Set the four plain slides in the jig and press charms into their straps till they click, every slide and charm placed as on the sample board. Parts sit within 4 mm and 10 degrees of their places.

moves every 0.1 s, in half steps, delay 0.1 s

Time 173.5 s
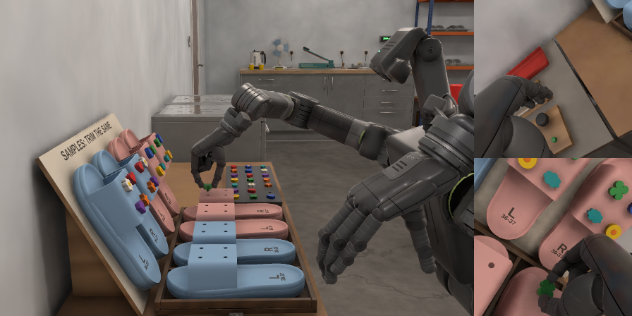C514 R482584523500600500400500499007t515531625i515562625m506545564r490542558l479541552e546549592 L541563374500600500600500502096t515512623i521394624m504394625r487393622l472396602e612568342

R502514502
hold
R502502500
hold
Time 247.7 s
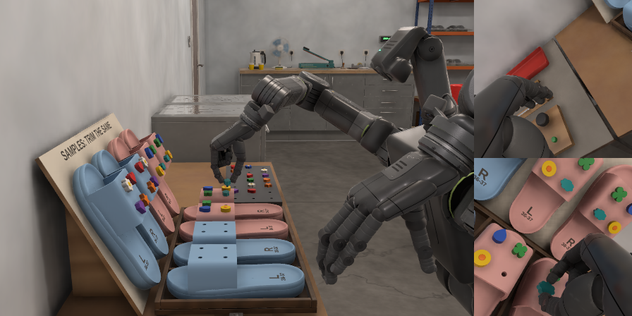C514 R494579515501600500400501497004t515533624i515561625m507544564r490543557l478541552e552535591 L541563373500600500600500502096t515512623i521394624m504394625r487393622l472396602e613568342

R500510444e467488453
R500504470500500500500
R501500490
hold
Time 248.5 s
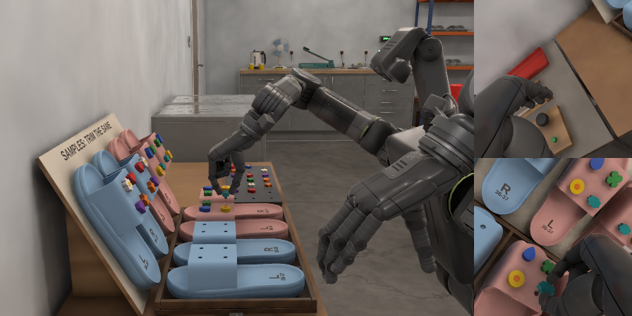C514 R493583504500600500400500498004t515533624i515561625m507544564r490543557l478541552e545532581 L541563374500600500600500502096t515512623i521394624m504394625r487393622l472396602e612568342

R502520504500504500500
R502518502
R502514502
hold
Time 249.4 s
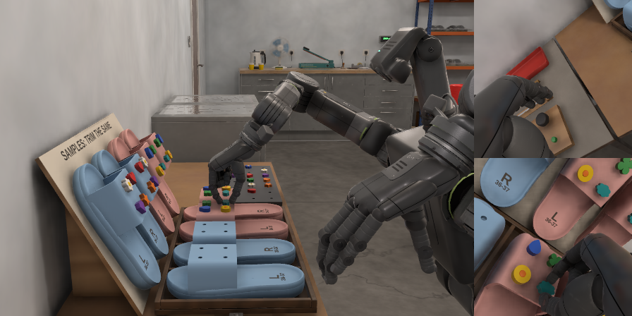C514 R493588505500600500400500501005t515533624i516561625m507544564r490543557l478541552e543534581 L541563374500600500600500502096t515512623i521394624m504394625r487393622l472396602e612568342

Rt500498500i499502500
Rt500498500i500503500
Rt500497500i500503500
Rt500496500i500504500m500500502r500500502l500500502
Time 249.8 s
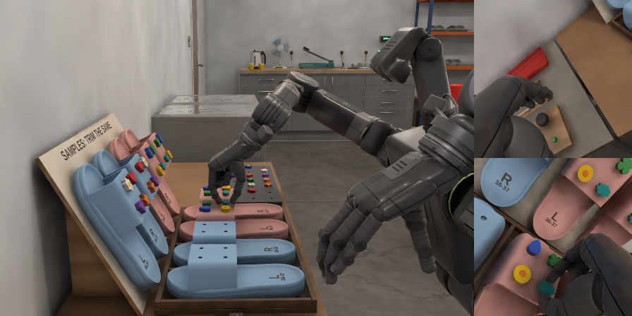C514 R493588505500600500400500501008t515531624i515564625m507544564r490543557l478541552e543534581 L541563374500600500600500502096t515512623i521394624m504394625r487393622l472396602e612568342

Rt500496500i500504500r500498503l501498503
Rm500499507r500497504l501497503
Rt500498500r500499503l500499503
Rm500500503r500500502l500500502
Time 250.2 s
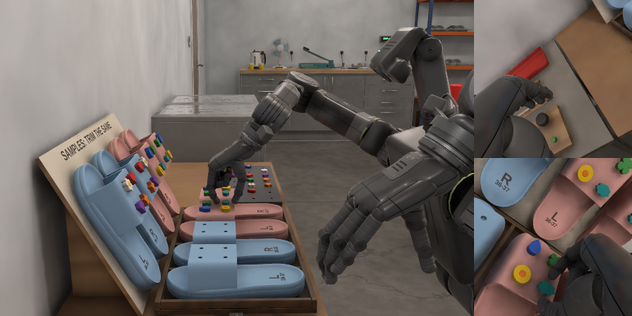C514 R493588505500600500400500501014t515527624i515568625m507543569r490540561l479539555e543534581 L541563374500600500600500502096t515512623i521394624m504394625r487393622l472396602e612568342

Rm499500502r500500502l500500502
Rm499500502r500500502
Rr500500502l500500502
R502494502m500500502r500500502
R502488500r500500502l501500502
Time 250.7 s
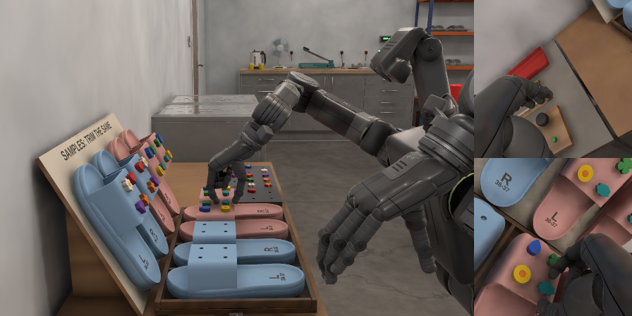C514 R493588505500600500400500501015t515526624i516568625m506543573r490541564l478539558e543534581 L541563374500600500600500502096t515512623i521394624m504394625r487393622l472396602e612568342

R504484500r500500502
R508480501m500501501
R518482501
R528490502
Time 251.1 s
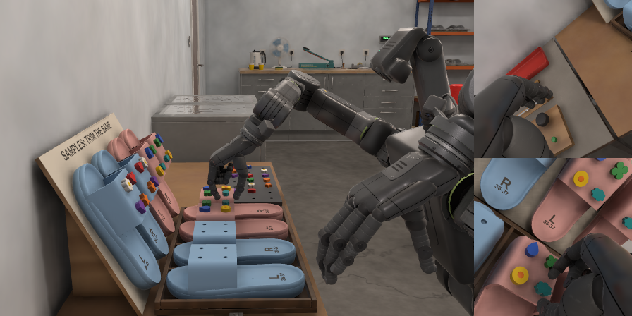C514 R494584504500600500400500501015t515526624i516569625m506543574r490540566l479539559e544533581 L541563374500600500600500502096t515512623i521394624m504394625r487393622l472396602e612568342

R530500500
R518508501
R508516501
R504528502e496506500
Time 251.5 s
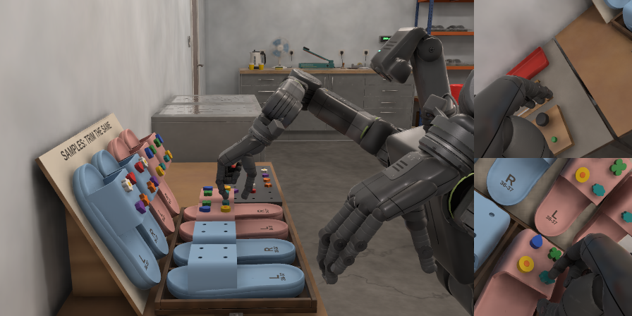C514 R499585504500600500400500501015t515526624i516569625m506544574r490540566l479539559e545533581 L541563374500600500600500502096t515512623i521394624m504394625r487393622l472396602e612568342

R504530502
hold
Ri499501501
hold
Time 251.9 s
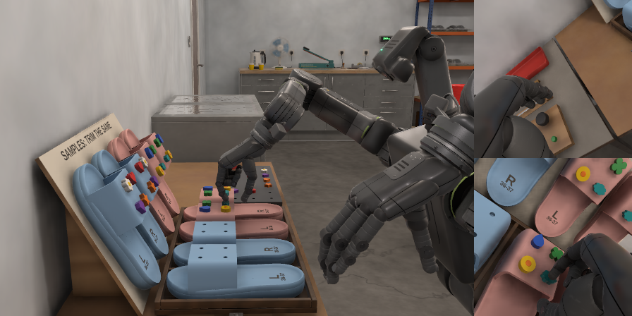C514 R499586504497600499400497501015t515526624i515568624m506544574r490540566l479539559e545533582 L541563374500600500600500502096t515512623i521394624m504394625r487393622l472396602e613567342

hold
R504508504
R506490506i500502502
R507464521500502494500
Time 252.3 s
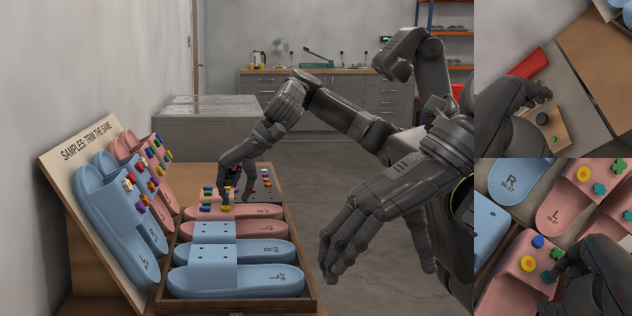C514 R499586504498600500400498500015t515526624i515568625m506544574r490540566l479539559e545533582 L541563373500600500600500502096t515512623i521394624m504394625r487393622l472396602e613568342

R509442539500504498500
R509450571500508500500i500499499e547494548
R507478599500512500500e556514562
R502494614500514500500i500499499e561530571
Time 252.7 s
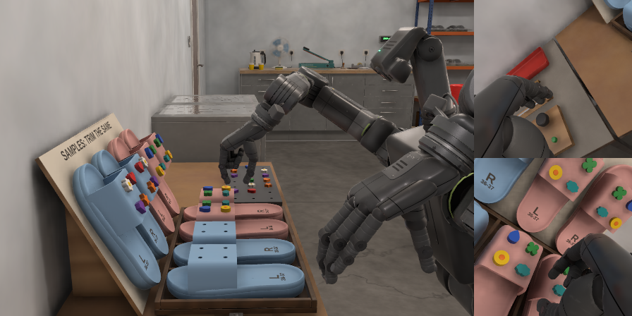C514 R500577515500600500400500505016t515526624i515569626m506544574r490540566l479539559e551531587 L541563373500600500600500502096t515512623i521394624m504394625r487393622l472396602e612568342

R499498618500516498500e559540567
R500498614500514500500e562538559
R500500614500512500500
R500498614500512500500
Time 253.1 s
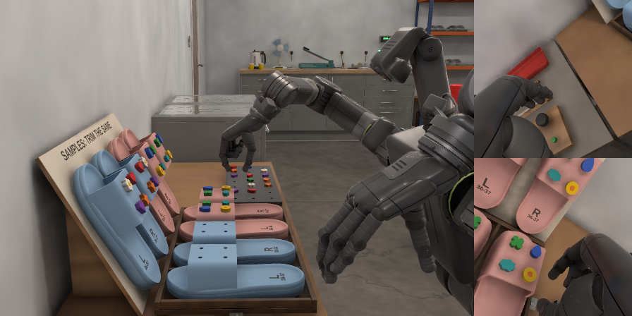C514 R500577539500600499401500515015t515526624i515568625m506544574r490540566l479539559e564539602 L541563374500600500600500502096t515512623i521394624m504394625r487393622l472396602e613568342

R500498616502514500500
R500498614502512500500
R500498614500512500500
R500500614500512500500e551534522
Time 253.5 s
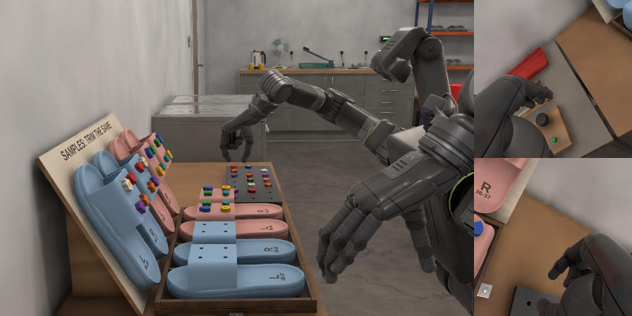C514 R499577563500600500403500524015t515526624i515568625m506544574r490540566l479539559e576549611 L541563374500600500600500502096t515512623i521394624m504394625r487393622l472396602e613568342

R500500616502514500500e545528517
R500498614502514500500e537526513
R500498612500512500500
R500500614500512500500
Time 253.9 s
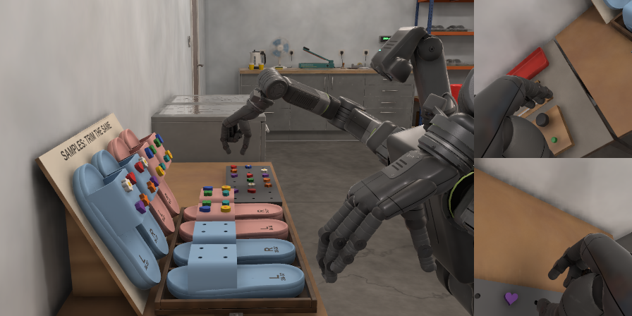C514 R498577587500600500406500533015t515526624i515568625m506544574r490540566l479539559e586555615 L541563374500600500600500502096t515512623i521394624m504394625r487393622l472396602e613567342

R500502614502514500500
R500508612502514500500
R498514612502514502500
R498520612502514502500
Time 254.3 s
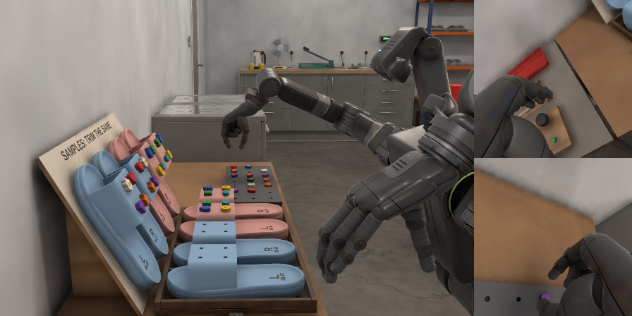C514 R498579611501600499409501542015t515526624i515568625m506544574r490540566l479539559e591560616 L541563374500600500600500502096t515512623i521394624m504394625r487393622l472396602e613568342

R498528608500512500500
R498538604500512500500
R499548600502512500500
R497556594502512500500
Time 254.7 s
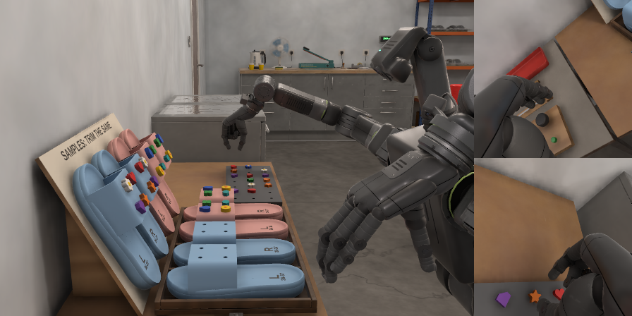C514 R497586634501600499413501550015t515526624i515568625m506544574r490540566l479539559e592562617 L541563374500600500600500502096t515512623i521394624m504394625r487393622l472396602e613568342

R496560588502512502500
R497560566502510502500
R499558544
R499550520
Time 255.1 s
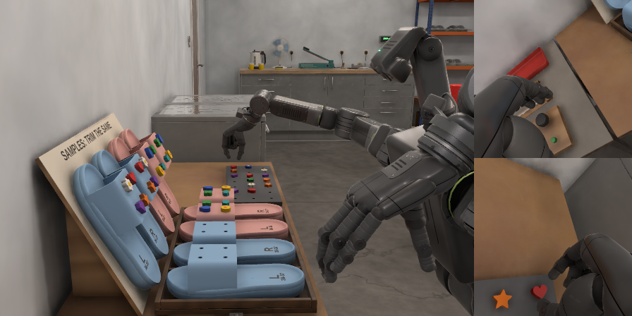C514 R496599651501600499417501556015t515526624i515568625m506544574r490540566l479539559e591563617 L541563374500600500600500502096t515512623i521394624m504394625r487393622l472396602e613568342

R500540504500502500500
R502522498
hold
hold
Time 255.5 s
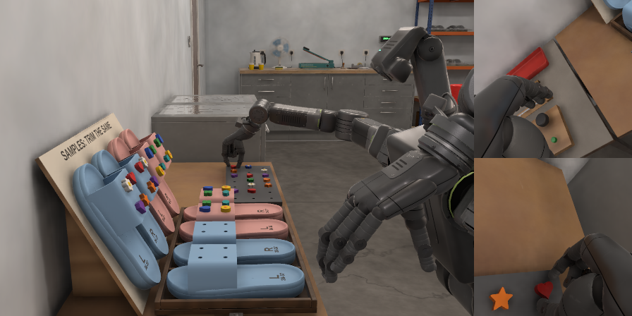C514 R496605653500600500418500557015t515526624i515568625m506544574r490540566l479539559e591564617 L541563374500600500600500502096t515512623i521394624m504394625r487393622l472396602e613568342

R502502500500500500500
Rt500501500i500498500
Rt500507500i500493500
R502502498t500506500
R502502498t501504500i501495499m500500499r500500499l500500499
Rt501505499i501492498m500500497r500500497l500500497
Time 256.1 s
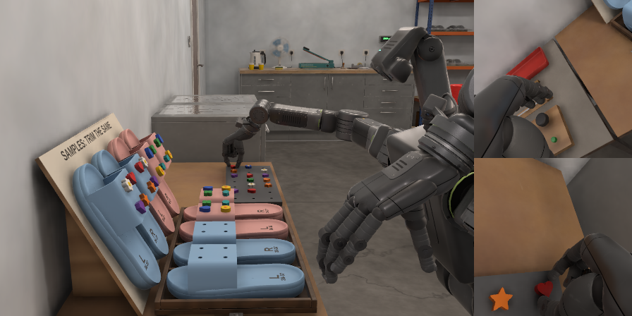C514 R496605653499600500418500557009t515530624i515565626m506544574r490540566l479539559e591564617 L541563374500600500600500502096t515512623i521394624m504394625r487393622l472396602e613568342

Rt501506499
Rm500500497r500500497
Rm500500497r500500497l501501498
Rm500500497l501501498
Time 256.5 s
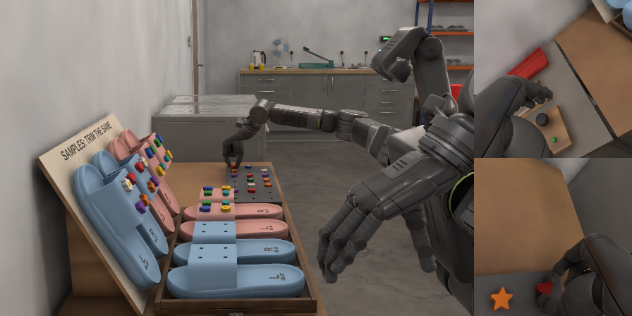C514 R496605653500600500418500557007t515531624i515563625m506544571r490540562l479539557e591564617 L541563374500600500600500502096t515512623i521394624m504394625r487393622l472396602e613568342

Rm500500497r500500497l500501498
hold
Rt500508498i501493498m500500497r500501497l500500498
Ri501491498m500500497l500501498
Rt501509497m500500497
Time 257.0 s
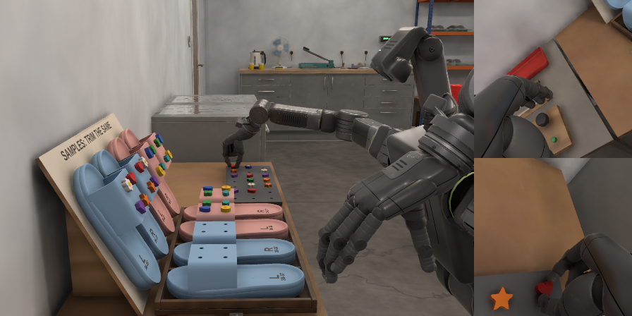C514 R496605653500600500418500557007t515531624i515563625m506544567r490541559l479540553e591564617 L541563374500600500600500502096t515512623i521394624m504394625r487393622l472396602e613568342

Rm500500497r499501498l500501498
Rt501509497m500501498
hold
hold
R502490498
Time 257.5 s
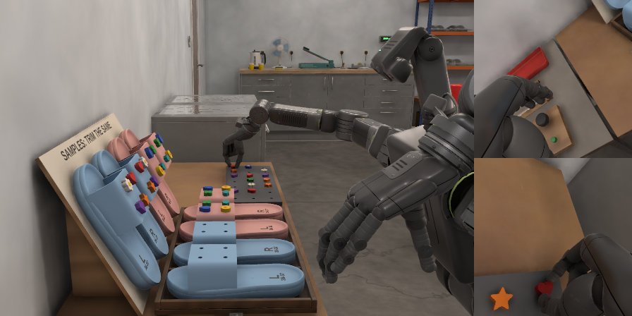C514 R496605653500600500418500557007t515532624i515563625m506545563r490542556l478541551e591564617 L541563374500600500600500502096t515512623i521394624m504394625r487393622l472396602e613568342

R502478498t500508498i501492498m500500499r500501499l500501500
R499458490t500507499
R500448476i501492498r500501500
R496446444t501507498i501493498m500500501
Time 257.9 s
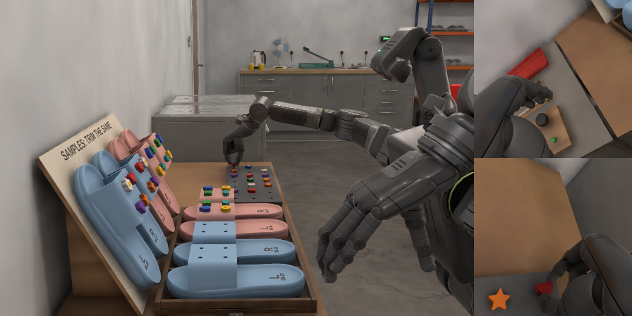C514 R496602652500600500418500557007t515532624i515563625m506545563r490542556l478542551e591564617 L541563374500600500600500502096t515512623i521394624m504394625r487393622l472396602e613568342

R496454413l501499500
R493458399500502500500
R494460395
R494460395l500500501
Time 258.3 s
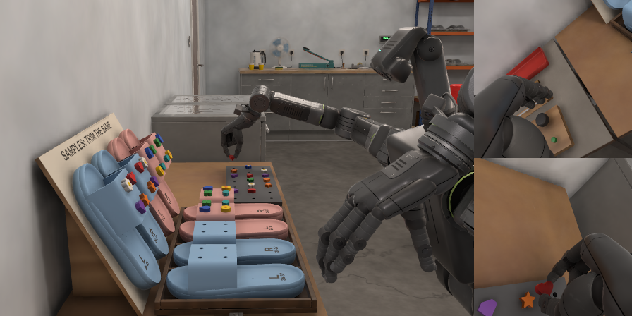C514 R495592636500600500418500557007t515532624i515563625m507545563r490543556l478541551e591563617 L541563374500600500600500502096t515512623i521394624m504394625r487393622l472396602e613568342

R494460395r500500501
R494462395
R493462397e469474490
R492464395500502500500e463470487
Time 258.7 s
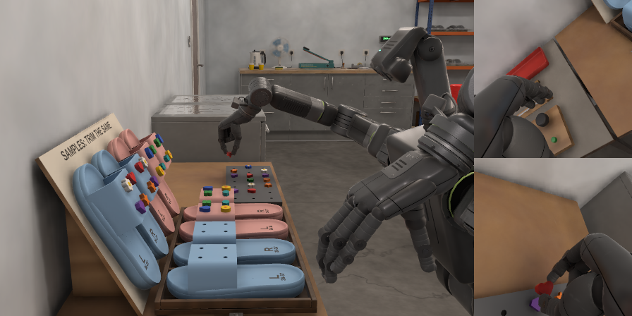C514 R493584615500600500418500558007t515532624i515563625m507545563r490543557l478541552e587561616 L541563374500600500600500502096t515512623i521394624m504394625r487393622l472396602e613568342

R494468395e459468483
R494474393e453470483
R494474395e448466476
R494478393498500498500e446466474
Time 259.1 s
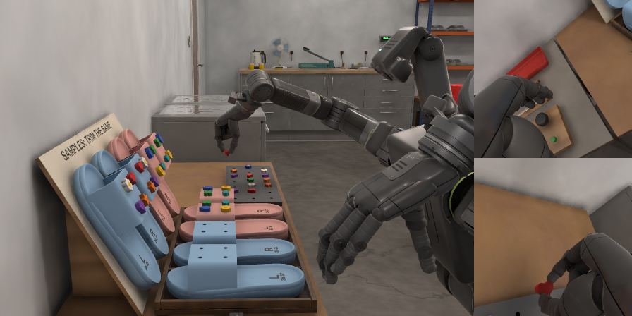C514 R492578592499600501419499559007t515532624i515563625m507545563r490543557l478542552e579554613 L541563374500600500600500502096t515512623i521394624m504394625r487393622l472396602e613568342

R494484393e444466470
R494486391498502500500e441464464
R494492393e441466460
R494496389e437464451
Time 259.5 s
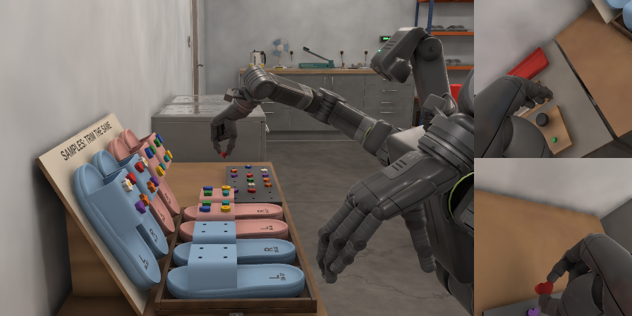C514 R490574570500600500420500559007t515532624i515563625m507545563r490543557l478542552e567547606 L541563374500600500600500502096t515512623i521394624m504394625r487393622l472396602e613568342

R494498391
R494498389500500500500
R492500391
R492504393e439472427
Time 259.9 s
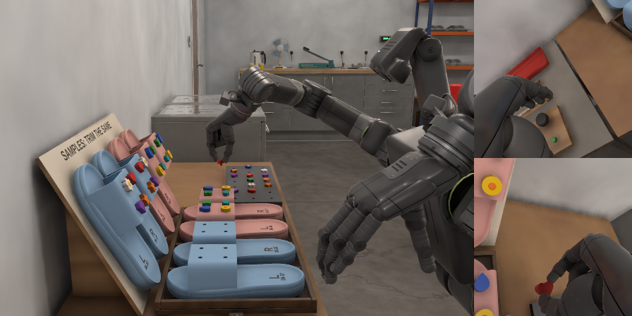C514 R489574546500600500420500560007t515532624i515563625m507545563r490543557l478542552e554540595 L541563374500600500600500502096t515512623i521394624m504394625r487393622l472396602e612568342

R494506393e443474424
R494504393498502500500e450466414
R494506391e458464413
R494506393e459474407
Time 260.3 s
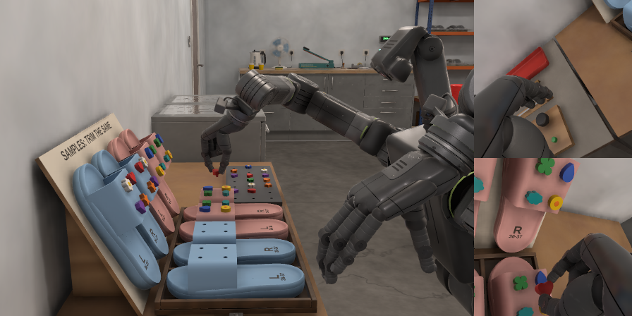C514 R487575523500600500420500560007t515532624i515563625m507545563r490543557l478542552e542534579 L541563374500600500600500502096t515512623i521394624m504394625r487393622l472396602e613567342

R494508393e461484405
R494510395
R494510393500502502500
R494510395
